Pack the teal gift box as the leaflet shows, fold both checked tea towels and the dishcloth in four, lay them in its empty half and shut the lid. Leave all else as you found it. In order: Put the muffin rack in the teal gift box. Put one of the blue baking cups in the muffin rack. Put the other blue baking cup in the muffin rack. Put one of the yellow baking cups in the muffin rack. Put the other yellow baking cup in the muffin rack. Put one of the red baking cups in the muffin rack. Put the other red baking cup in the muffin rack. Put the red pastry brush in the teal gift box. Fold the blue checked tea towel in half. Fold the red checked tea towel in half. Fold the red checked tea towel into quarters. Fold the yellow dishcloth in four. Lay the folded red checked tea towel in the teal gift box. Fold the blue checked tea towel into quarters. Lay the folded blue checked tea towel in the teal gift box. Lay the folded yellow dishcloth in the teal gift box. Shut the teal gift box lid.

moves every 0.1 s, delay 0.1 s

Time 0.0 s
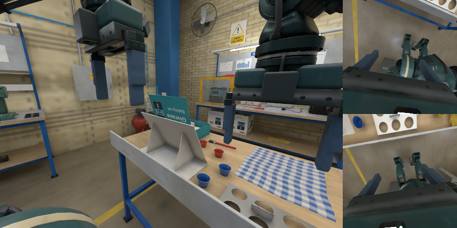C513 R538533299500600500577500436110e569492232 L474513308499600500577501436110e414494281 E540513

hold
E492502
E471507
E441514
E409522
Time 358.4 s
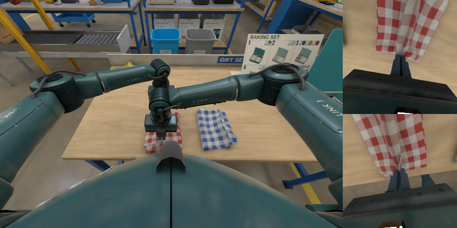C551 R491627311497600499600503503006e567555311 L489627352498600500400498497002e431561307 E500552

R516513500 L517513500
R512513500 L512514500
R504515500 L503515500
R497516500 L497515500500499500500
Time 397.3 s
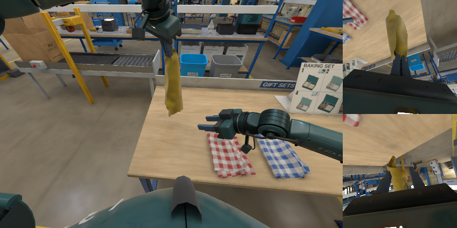C543 R523597335435557550439500421048e623563268 L488545367515588545427480565002e419506298 E502543

hold
hold
hold
hold
L499500499498497500500
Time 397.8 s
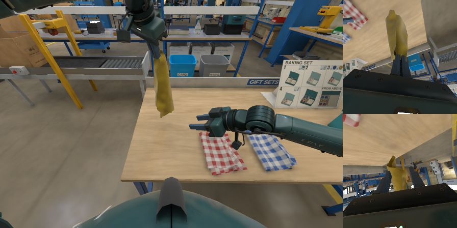C543 R520597335434557548441500419048e622563271 L484545367514588545425480563002e417507296 E500543

L498501498495494500500
L498502498493491500500
L497503497492489500500
L497503496491488500500
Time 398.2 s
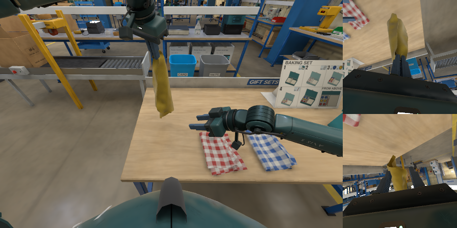C543 R520597335434557548441500419048e622563271 L483545366510591539419485556002e420506296 E500543

L497503496491488500500
L497503497491488500500
L497502497491487500500
L497502496491487500500
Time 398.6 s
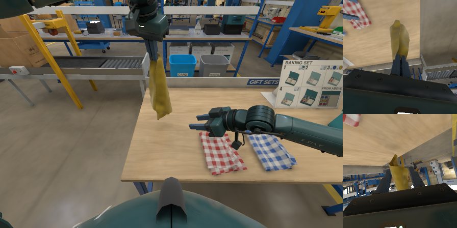C543 R520597335434557548441500419048e622563271 L481547364503596526408492540002e426506298 E500543

L497502496491488500500
L497502496490488500500
L497502497490488500500
L498502497491488500500
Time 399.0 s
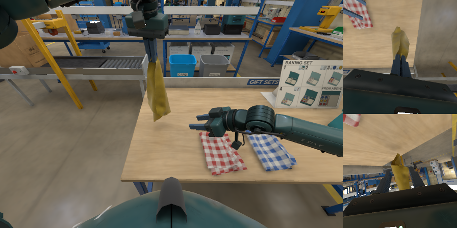C543 R520597335434557548441500419048e622563271 L480547362500599514403497525002e430507299 E500543

L498502496491488500500
L497502496491488500500
L497502496491488500500
L498502497493490500500
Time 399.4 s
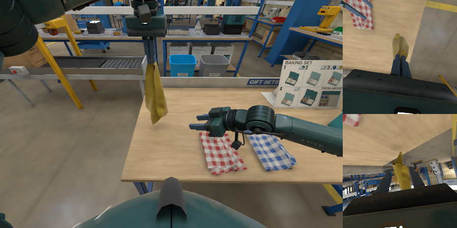C543 R520597335434557548441500419048e622563271 L479548360499600499400500504002e436509301 E500543

L499501498495494500500
L499500499498497500500
hold
L500500500
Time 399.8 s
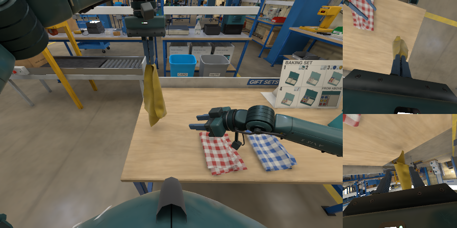C543 R520597335434557548441500419048e622563271 L479549360500600495400500499002e438510302 E500543

hold
hold
hold
hold
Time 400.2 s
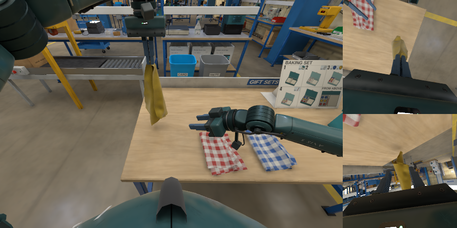C543 R520597335434557548441500419048e622563271 L479549360500600495400500499002e438510302 E500543

hold
hold
hold
hold
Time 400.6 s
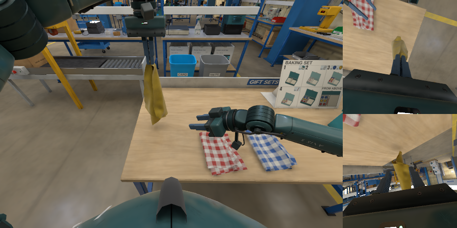C543 R520597335434557548441500419048e622563271 L479549360500600495400500499002e438510302 E500543

hold
hold
hold
hold
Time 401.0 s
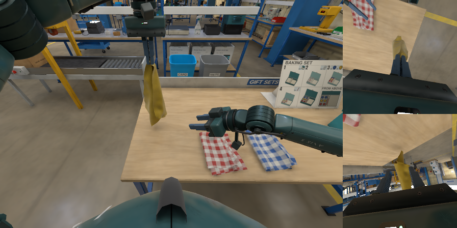C543 R520597335434557548441500419048e622563271 L479549360500600495400500499002e438510302 E500543

hold
hold
hold
hold
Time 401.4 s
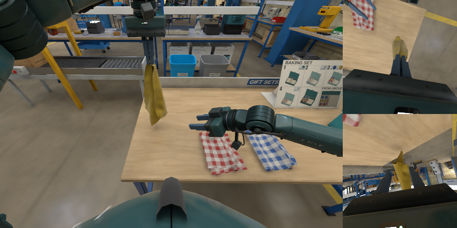C543 R520597335434557548441500419048e622563271 L479549360500600495400500499002e438510302 E500543

hold
hold
L500500500500504500500
L500500500500509500500
L500500500500513499500
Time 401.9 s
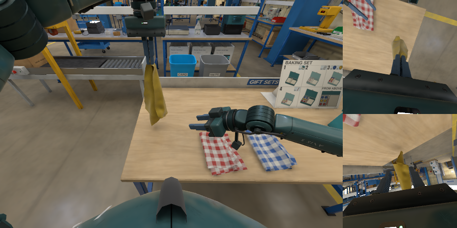C543 R520597335434557548441500419048e622563271 L479549360499600495400500501002e438510302 E500543

L500500500500516499500
L500500500500518500500
L500500500500519500500
L500500500500518500500
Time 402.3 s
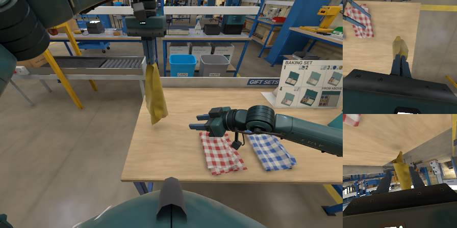C543 R520597335434557548441500419048e622563271 L479549360499600495403500524002e438511302 E500543

L500500500501518500500
L500500500501519500500
L500500500500519500500
L500500500500518500500
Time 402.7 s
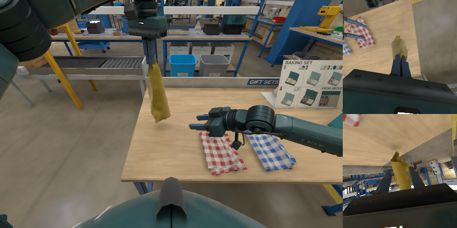C543 R520597335434557548441500419048e622563271 L479549360497600496413500550002e438511302 E500543

L501500500500518500500
L500500500500518500500
L500500500501518500500
L500500500501518500500
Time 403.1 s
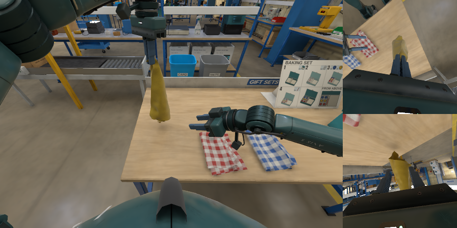C543 R520597335434557548441500419048e622563271 L479549360496600496433500574002e438512303 E500543

L500500500500518499500
L500500500500518500500
L499500500500519500500
L500500500500519500500
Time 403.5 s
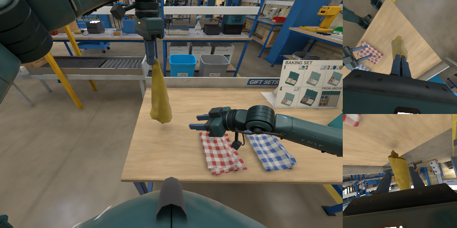C543 R520597335434557548441500419048e622563271 L479549360495600497453500588002e438512303 E500543

L500500500500518500500
L500500500501518500500
L500499500501518500500
L500499500500518499500
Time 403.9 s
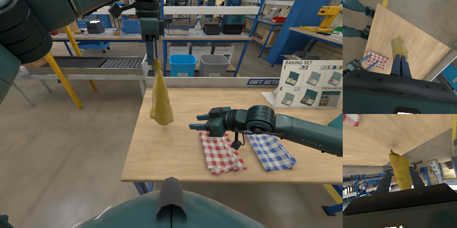C543 R520597335434557548441500419048e622563271 L479549360495600499483500599002e437512303 E500543

L500500500500518499500e498497499
L499501500500518500500
L500500500501518500500
L500500500500518500500
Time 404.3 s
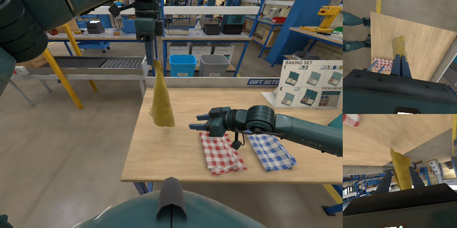C543 R520597335434557548441500419048e622563271 L479549360495600500507500600002e436512302 E500543

L500500500500518500500
L500500500500519500500
L500500500501519500500
L500500500501518500500
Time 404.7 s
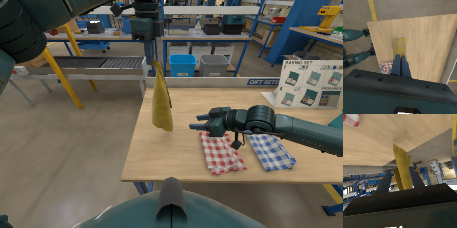C543 R520597335434557548441500419048e622563271 L479549360495600502538500593002e435512303 E500543

L500500500500518500500
L500499500500518500500
L500499500500518500500
L500500500500518500500
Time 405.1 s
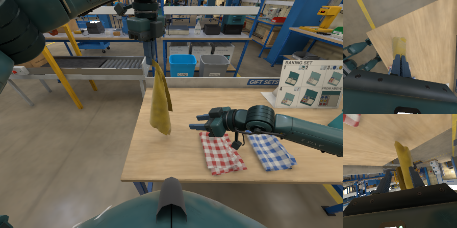C543 R520597335434557548441500419048e622563271 L479548360496600503562500579002e434513303 E500543

L500501500500518500500
L500500500500518499500
L500500500501519499500
L500500500501519500500
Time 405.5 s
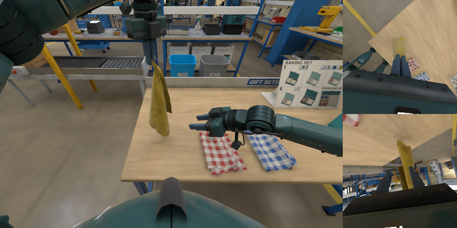C543 R520597335434557548441500419048e622563271 L479549360497600504579500562002e433513303 E500543

L500500500500518500500
L500500500500518500500
L500500500500517500500
L500500499500514500500
